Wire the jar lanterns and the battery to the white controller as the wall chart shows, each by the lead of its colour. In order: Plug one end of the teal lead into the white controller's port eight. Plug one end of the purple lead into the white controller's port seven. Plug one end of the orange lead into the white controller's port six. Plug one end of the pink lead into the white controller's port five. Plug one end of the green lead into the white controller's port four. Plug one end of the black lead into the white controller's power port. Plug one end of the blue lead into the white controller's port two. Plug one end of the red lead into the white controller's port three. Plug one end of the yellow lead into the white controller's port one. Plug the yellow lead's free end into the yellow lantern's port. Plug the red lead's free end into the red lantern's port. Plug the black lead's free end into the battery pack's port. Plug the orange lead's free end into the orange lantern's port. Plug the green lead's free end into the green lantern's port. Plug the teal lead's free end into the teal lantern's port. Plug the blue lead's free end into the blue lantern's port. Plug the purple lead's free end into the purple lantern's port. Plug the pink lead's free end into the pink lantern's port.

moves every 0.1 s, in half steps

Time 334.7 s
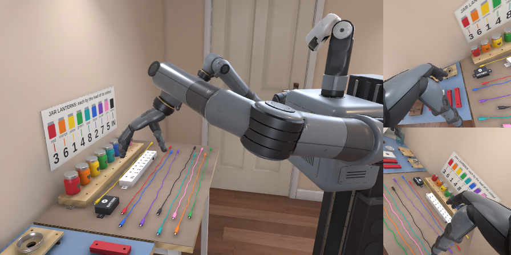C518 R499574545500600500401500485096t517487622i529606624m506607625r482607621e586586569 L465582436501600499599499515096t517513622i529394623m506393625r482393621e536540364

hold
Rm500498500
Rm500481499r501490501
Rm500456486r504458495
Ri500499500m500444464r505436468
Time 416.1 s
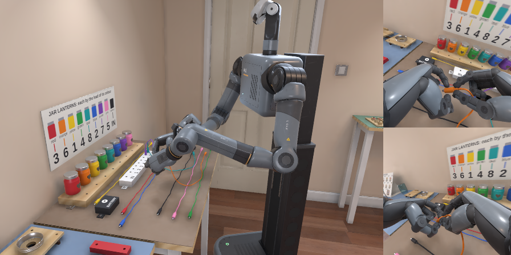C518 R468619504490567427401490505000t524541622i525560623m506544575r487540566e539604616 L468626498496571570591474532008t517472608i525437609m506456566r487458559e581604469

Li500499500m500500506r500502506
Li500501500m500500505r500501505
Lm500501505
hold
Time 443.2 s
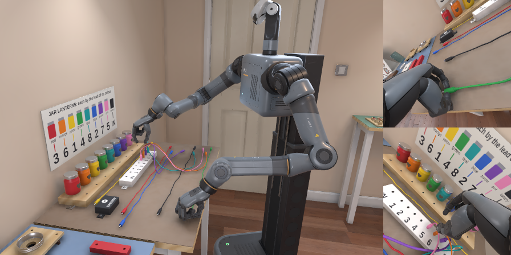C518 R437622563496600500400496501013t524525623i525567624m506544575r487540566e516581637 L499657456500600500598500520001t517467608i525443609m506456575r487460567e612598465

Lt501497498i500503497m500500497r500500497
hold
Lt501495499i500504499m500500497r500500497
Lm500500497r500500497
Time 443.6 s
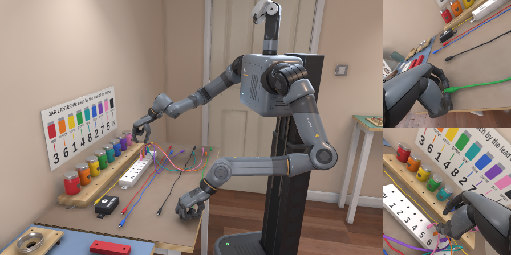C518 R437622563496600500400496501013t524525623i525567624m506544575r487540566e516581637 L500657456500600500598500520000t518467607i525443608m506456572r487459564e612598465

Lm500500497
Lt500496499m500500497r500500497
Lm500500497r500500497
L500492500t501494498i500506497m500500497
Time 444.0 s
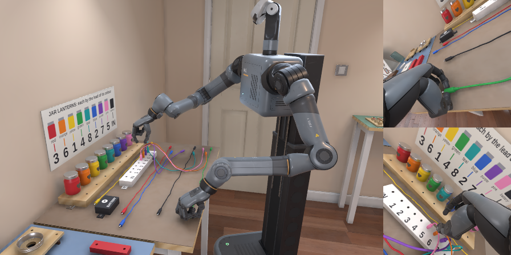C518 R437622563496600500400496501013t524525623i525567624m506544575r487540566e516581637 L500657456500600500598500520000t517466607i525444609m506456568r487459560e612598465

L500476500t501493497i499507496m500500497r500499497
R506496489496500501500 L497452504i499508496m500500497
R516488470488500500500 L494434511t501493497
R527480449480500501500 L485422520502500500500m500499498r500499499
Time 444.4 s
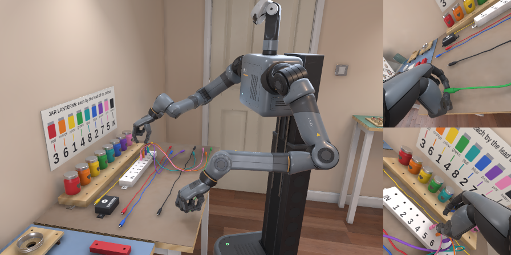C518 R438621560496600496400496501013t524525623i525567624m506544575r487540566e517582637 L499648457500600500598500520000t516466607i525445608m506456565r487458557e612597464

R536474432471498502500 L475418531506498499500
R542474419465498501500 L468428538514496498500
R545474413463500503500e517526480 L466442544527494498500
R547476410461498503500 L461456547535492497500
